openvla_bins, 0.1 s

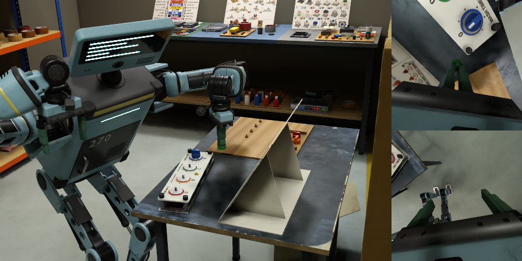R -367 33 1332, 3 93 37, -67 29 -68, 109. L 93 37 1716, 4 92 38, -33 -35 88, 9. Base. Camera 776, -4 -93 -37

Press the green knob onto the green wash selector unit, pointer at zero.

128 128 128 128 128 128 253 113 133 116 129 145 134 0 128 128 128
